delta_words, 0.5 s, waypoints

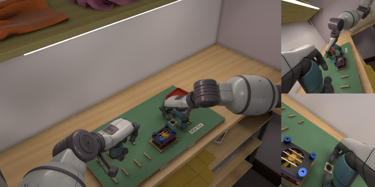R 112 781 762, -1 100 2, -65 -2 76, 21, tips 24 30 133, 26 87 135, 8 54 93. L -61 663 545, 17 94 30, -49 34 -80, 10, tips 24 -37 133, 26 -81 135, 9 -54 93. Base. Camera 799, -2 63 78, 100 3 0

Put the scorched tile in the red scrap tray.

R right 0 close 8t500505500i500493500m500500500 L right 0 open 1t500500500m500500500 B500500500
